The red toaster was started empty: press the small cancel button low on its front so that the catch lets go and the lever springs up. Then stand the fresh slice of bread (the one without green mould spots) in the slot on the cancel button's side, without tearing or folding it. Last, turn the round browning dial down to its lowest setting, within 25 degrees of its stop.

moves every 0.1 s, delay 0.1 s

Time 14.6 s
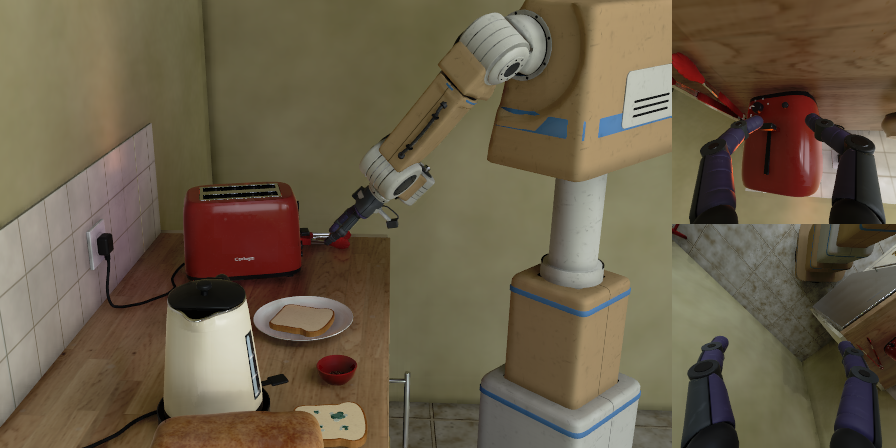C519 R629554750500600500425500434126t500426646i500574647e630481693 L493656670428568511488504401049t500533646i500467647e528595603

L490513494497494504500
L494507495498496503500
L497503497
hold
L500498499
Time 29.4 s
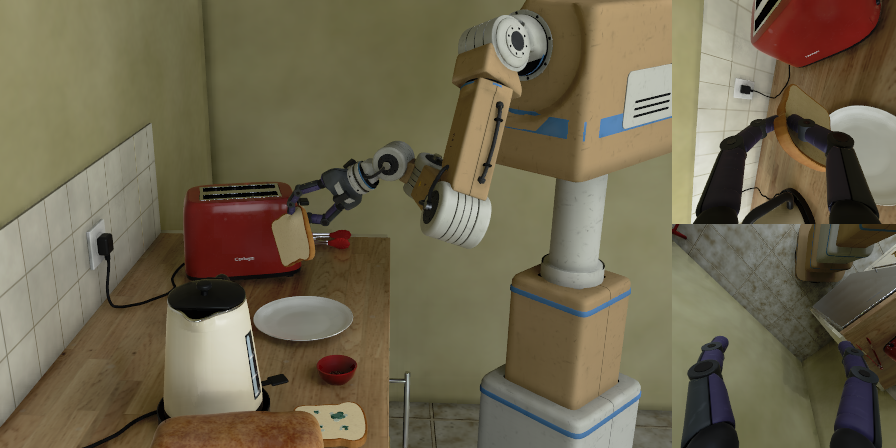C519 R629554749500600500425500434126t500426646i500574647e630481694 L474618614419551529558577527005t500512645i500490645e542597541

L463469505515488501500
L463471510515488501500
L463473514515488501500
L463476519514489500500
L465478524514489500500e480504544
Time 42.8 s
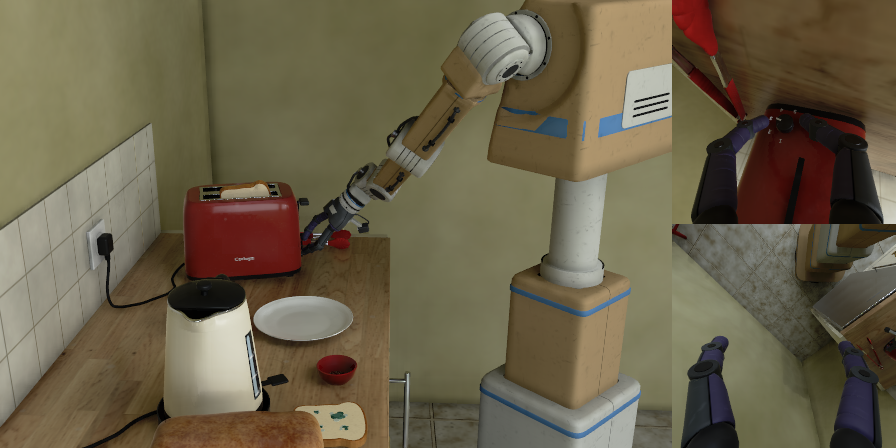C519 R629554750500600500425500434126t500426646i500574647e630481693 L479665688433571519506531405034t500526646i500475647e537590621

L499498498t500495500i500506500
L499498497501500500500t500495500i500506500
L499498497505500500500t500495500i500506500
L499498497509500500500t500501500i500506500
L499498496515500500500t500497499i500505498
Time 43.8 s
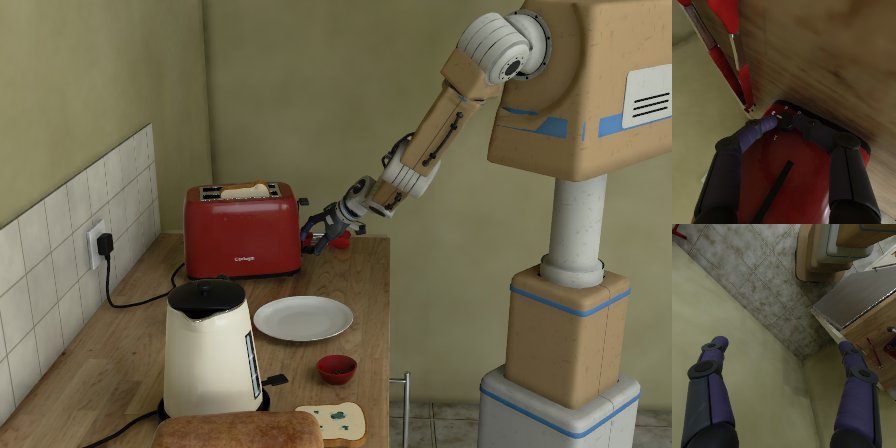C519 R629554750500600500425500434126t500426646i500574647e630481693 L478665688433561542509563423017t500518646i500485646e535599605

L500499496520499498500
L500499497520499498500t500490496
L500500497520498497500
L500499497520498497500
L501499497517498497500
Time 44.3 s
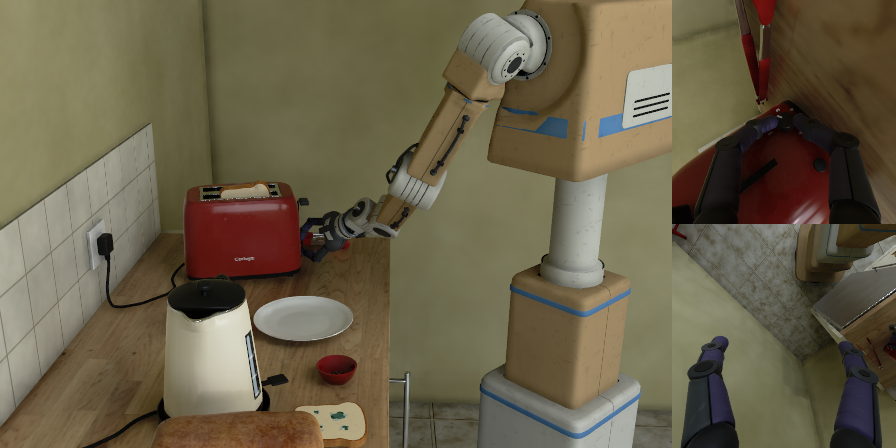C519 R629554750500600500425500434126t500426646i500574647e630481693 L477666687434545560514586450017t500519646i500485645e538602601

L500499498513498498500t500489496i500512496
L500499498508499499500t500490496i500509497
Lt500489496i500511497
Li500512496
hold
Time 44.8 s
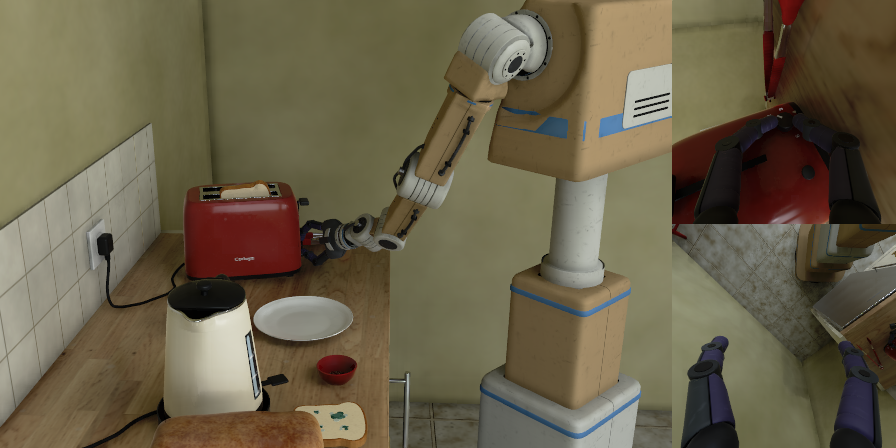C519 R629554750500600500425500434126t500426646i500574647e630481693 L478666687434536566516592465017t500518646i500485646e541602604

Lt500492497i500509497
Lt500497499i500503499
L500498499t500501500i500499500
Lt500503500i500497500
Lt500505500i500495500
Lt500508500i500491500
Lt500505500
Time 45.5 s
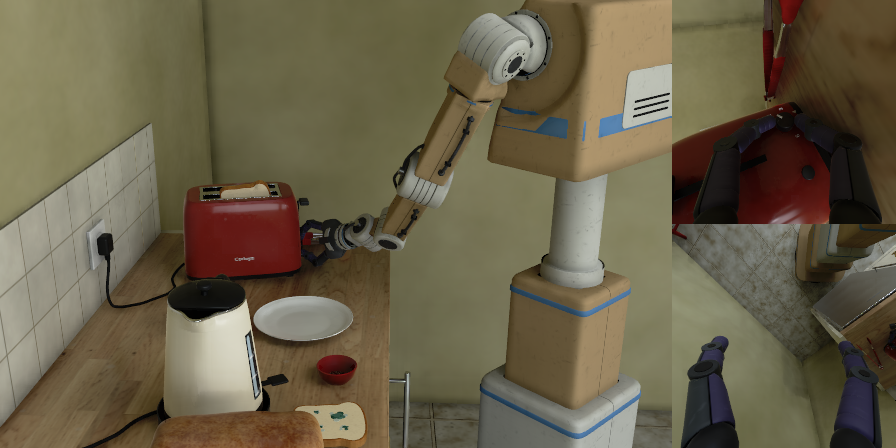C519 R629554750500600500425500434126t500426646i500574647e630481693 L477666687434537566516592465025t500522646i500481646e541601604

hold
Li500498501
hold
L501497499498500500500
L501497499493500501500
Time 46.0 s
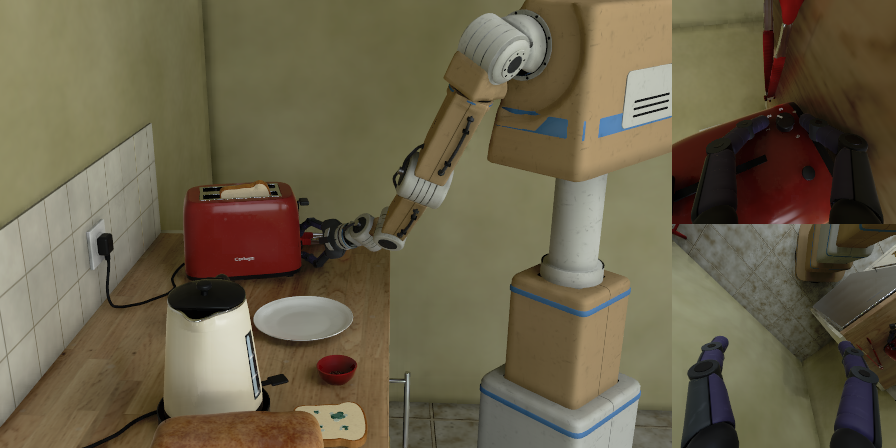C519 R629554750500600500425500434126t500426646i500574647e630481693 L477666687434537566516592465035t500526646i500474647e541602603

L501497499488501502500
L502497500484502503500e488496496
L501497500482502503500
L501496500481502503500
L501496500481502503500
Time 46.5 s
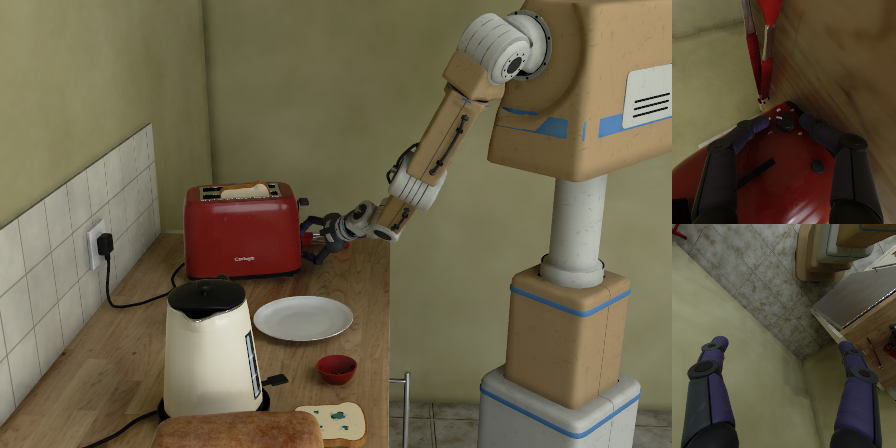C519 R629554750500600500425500434126t500426646i500574647e630481693 L478666687434550556512581442035t500526646i500475647e536600601

L501497501481502502500
L501497501481501502500
L501497501481501502500
L500497501481501501500
L500497500481500501500
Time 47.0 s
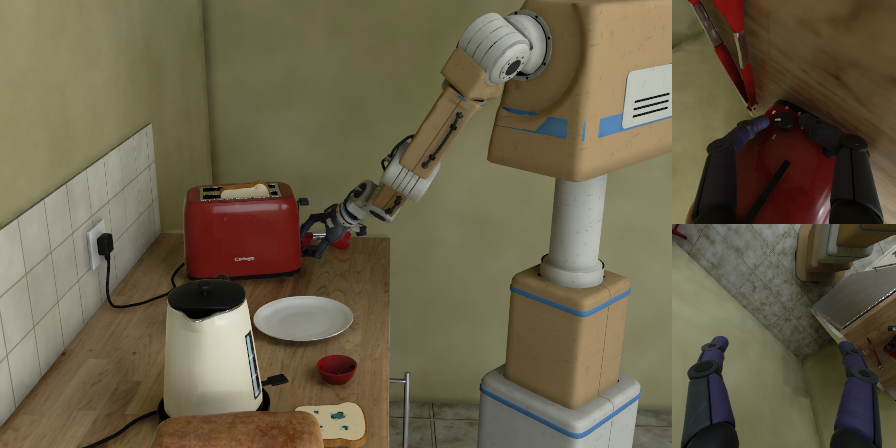C519 R629554750500600500425500434126t500426646i500574647e630481693 L478666688433564538507557418035t500526646i500475647e534596609

L500497500481500501500
L500497500484500501500
L500497499487500500500
L500497498493500500500
hold
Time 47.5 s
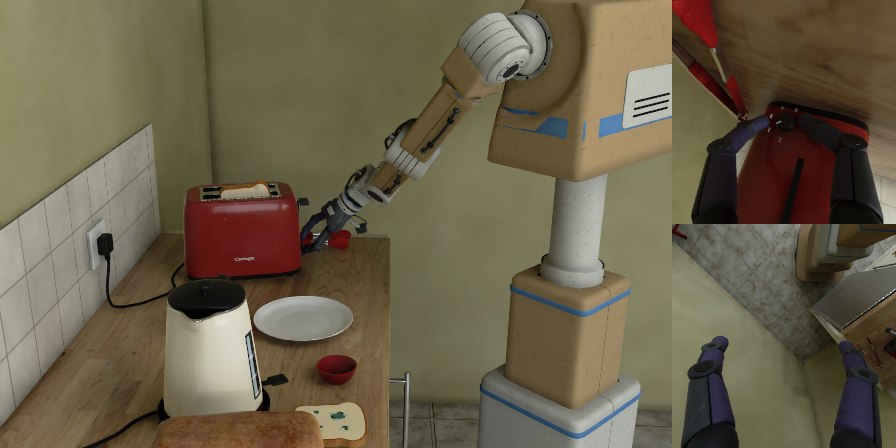C519 R630554750500600500425500434126t500426646i500574647e630481693 L478665688433571519506531405034t500526646i500475647e537590621

hold
L500498498500500500500t500496501i500506500
Lt500496500
L499498498t500495500i500506500
Lt500494500i500506500
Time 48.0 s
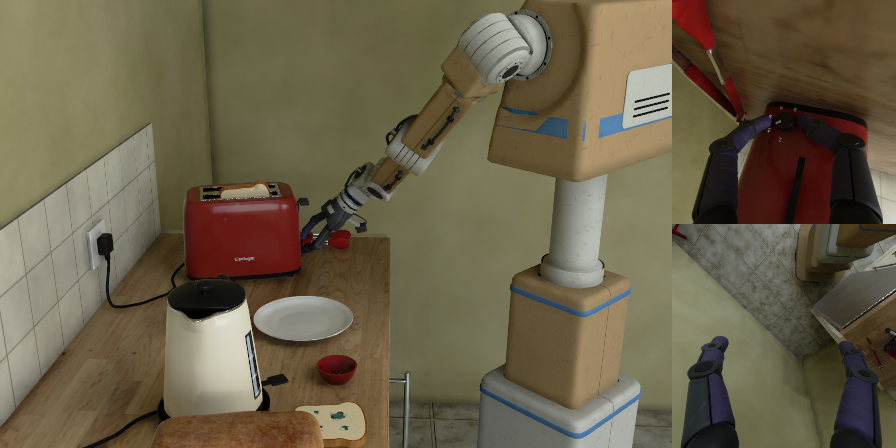C519 R630554750500600500425500434126t500426646i500574647e630481693 L478665688433571518506530405027t500523646i500479647e537589622

Lt500495500i500506500
Lt500495500i500506500
Lt500499500i500503499
Lt500495498i500508497
Lt500491496i500513494
Lt500489496i500515494
Lt500490496i500515494
hold
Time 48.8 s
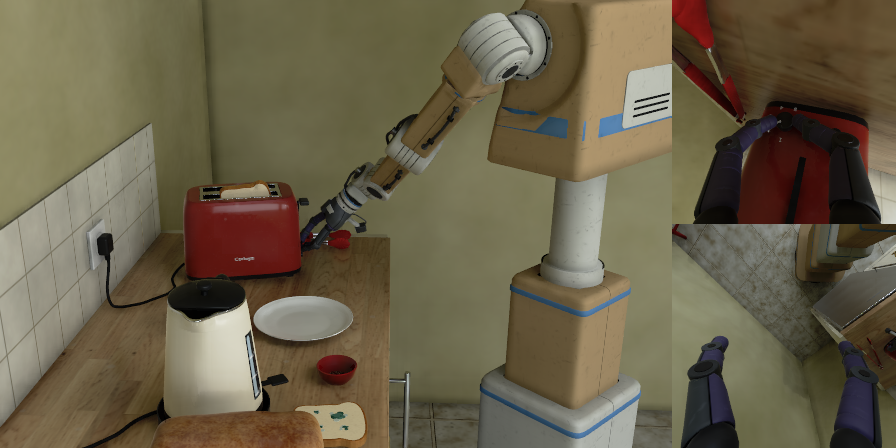C519 R630554750500600500425500434126t500426646i500574647e630481693 L478665688433571519506530405017t500517646i500484647e537589622

hold
hold
L500497497
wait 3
L499498497
hold
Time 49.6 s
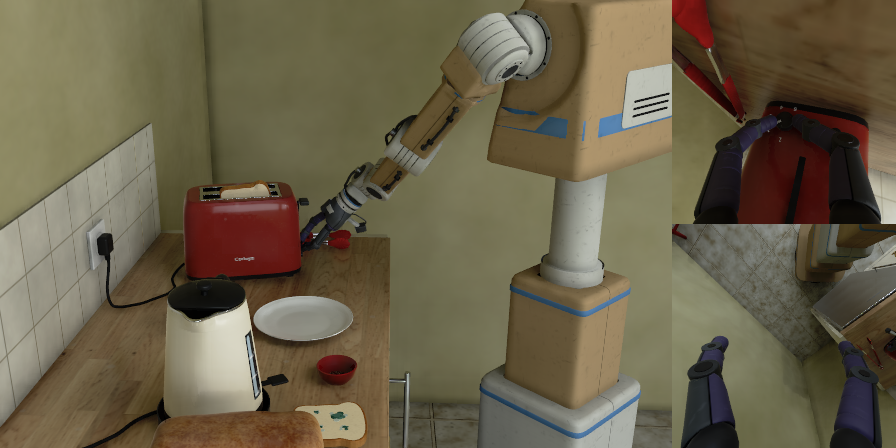C519 R630554750500600500425500434126t500426646i500574647e630481693 L478665688433571519506530405017t500517645i500484647e537589621

hold
L499498497502500500500
L499498497505500500500
L499498496511500500500
L499498495516499499500
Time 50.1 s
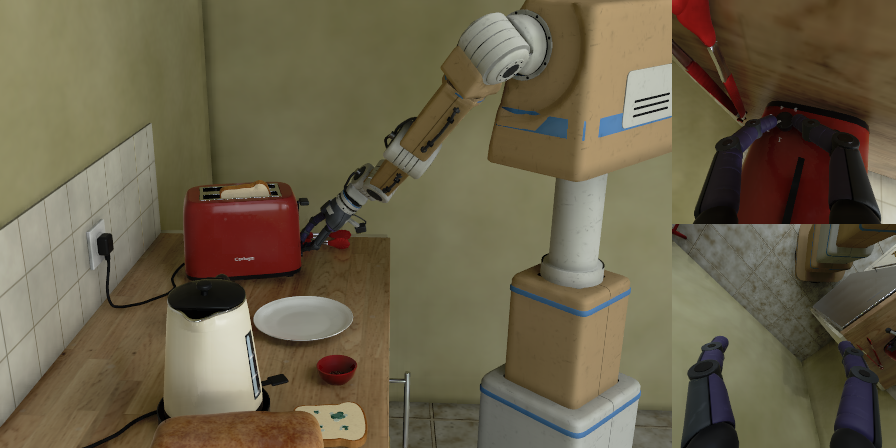C519 R630554750500600500425500434126t500426646i500574647e630481693 L478665688433570524506537407017t500517645i500484647e535592617

L499499495519499499500
L499499495520499499500
L499499496520499499500
L499499496520499499500
L499499496520499498500
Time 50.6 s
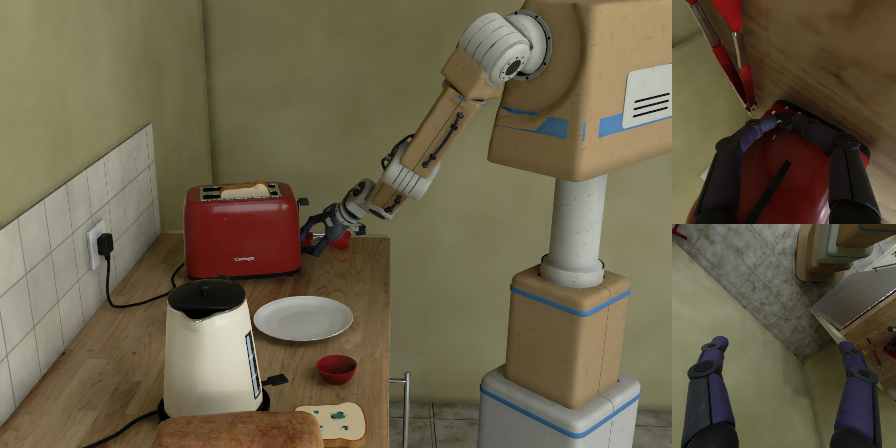C519 R630554750500600500425500434126t500426646i500574647e630481693 L477666688434561543508563423017t500517645i500484646e534598606

L499499496520499498500
L499499496520498498500
L499499497520498498500
L499499497520497497500
L500499497519497497500
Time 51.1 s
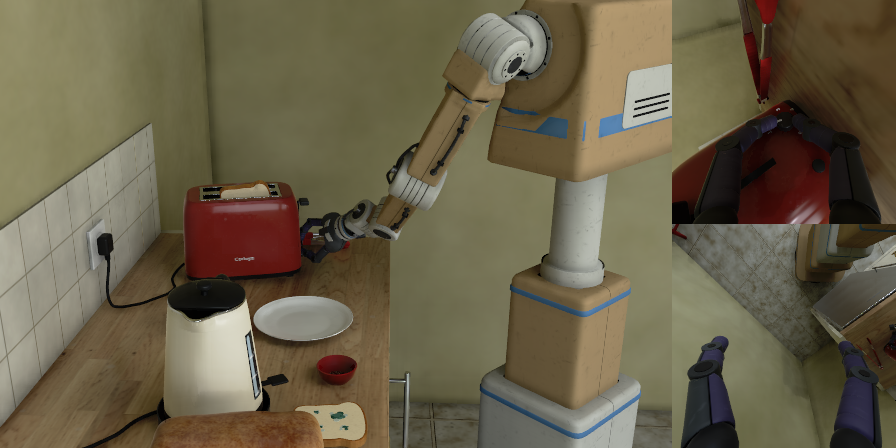C519 R630554750500600500425500434126t500426646i500574647e630481693 L477666687434544561514587452017t500518646i500485646e538601601

L500499497516498498500
L500499498513498499500
L500498498508499499500
hold
hold
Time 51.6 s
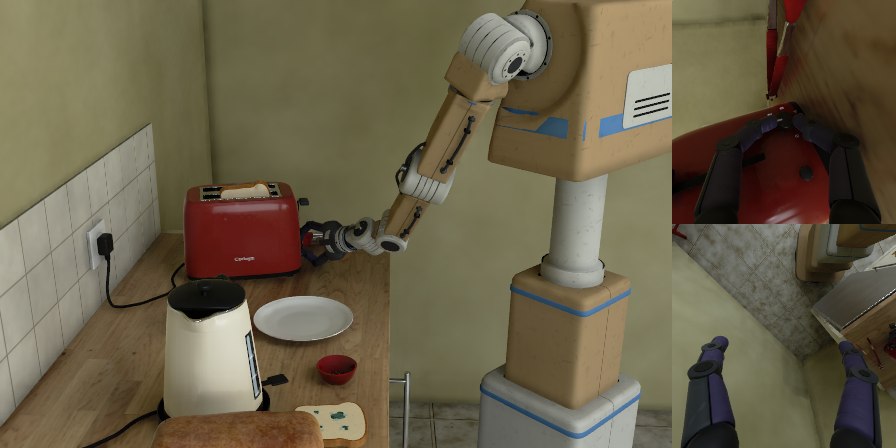C519 R630554750500600500425500434126t500426646i500574647e630481693 L477666687434533567516594469017t500518646i500485646e542601607

Lt500492498i500510497
Lt500497499i500503499
Lt500501500i500499500
Lt500503500i500497500
Lt500505500i500495500
L501498499t500517500i500481500
Lt500518499i500480500
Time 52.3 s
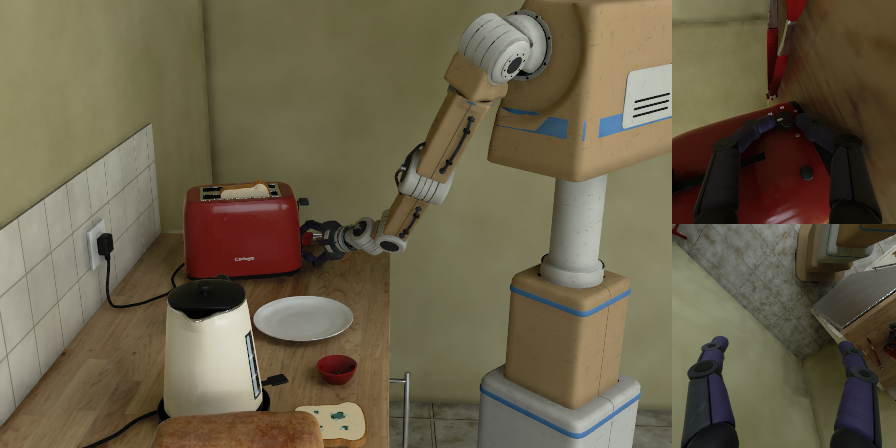C519 R629554750500600500425500434126t500426646i500574647e630481693 L477666687433533567516594470030t500525646i500479646e542601607

Lt500518499i500484500
Lt500514499
Lt500512499
Lt500511499
hold
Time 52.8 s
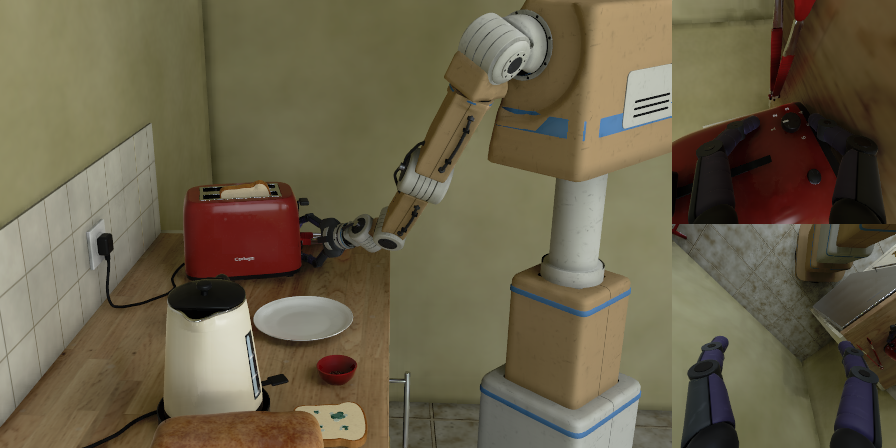C519 R630554750500600500425500434126t500426646i500574647e630481693 L476665688434533567516594469058t500538646i500463646e541600607

L506503494
L509502493
L514500492
L520495491500499501500
L526488489498500501500
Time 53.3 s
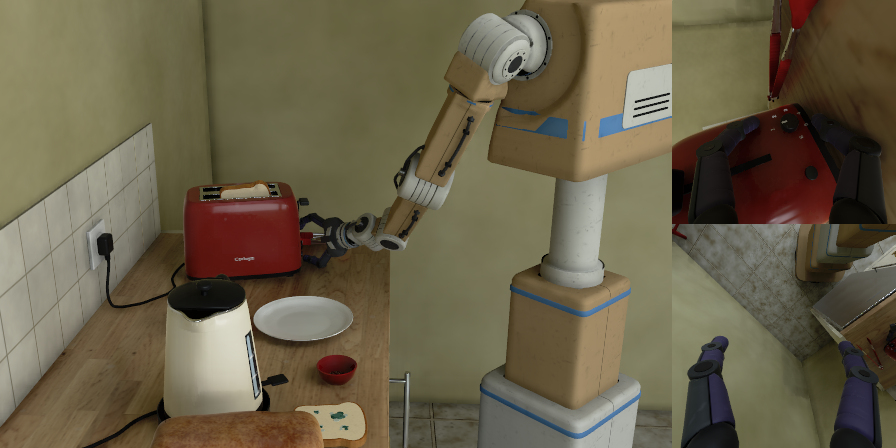C519 R629554750500600500425500434126t500426646i500574647e630481693 L481664687434535566517593468063t500542645i500463646e542603600

L530480486494500502500t500503500e495508464
L532475483490500503500t500495501
L534473481487501503500t500492501
L531474481487501503500
L525480485489500502500
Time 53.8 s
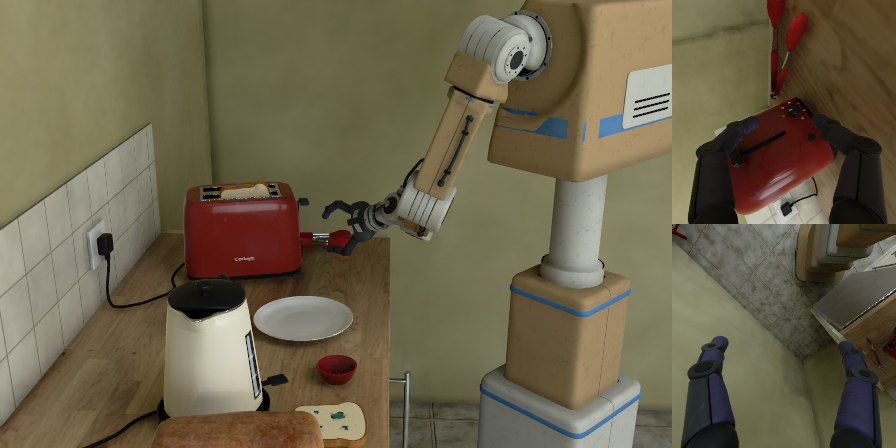C519 R629554750500600500425500434126t500426646i500574647e630481694 L497652678433544559513586451060t500539646i500463646e540606583

L517487490493500501500
L509493495496500501500
hold
hold
hold
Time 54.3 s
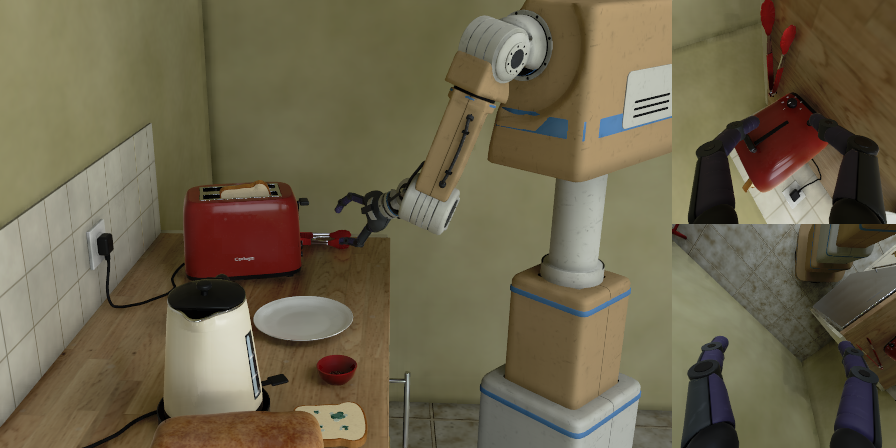C519 R629554750500600500425500434126t500426646i500574647e630481694 L501649676432548556512582445059t500538646i500463646e541606582

hold
hold
hold
L501499500
hold
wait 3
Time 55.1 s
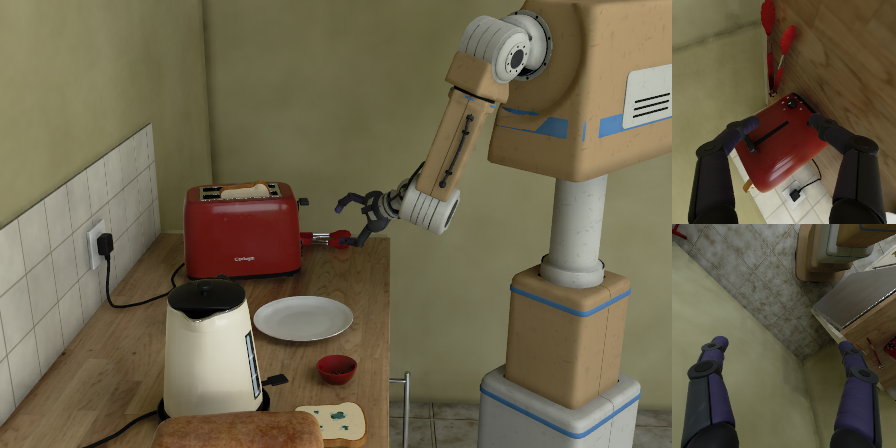C519 R629554750500600500425500434126t500426646i500574647e630481693 L501650676432548556512582445059t500538646i500463646e541606582

hold
hold
hold
hold
hold
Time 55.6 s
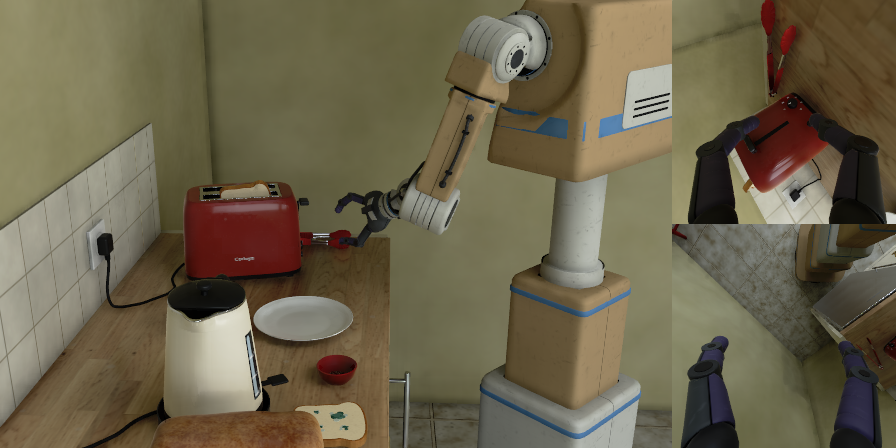C519 R629554750500600500425500434126t500426646i500574647e630481693 L501650676432548556512582445059t500538646i500463646e541606582

done
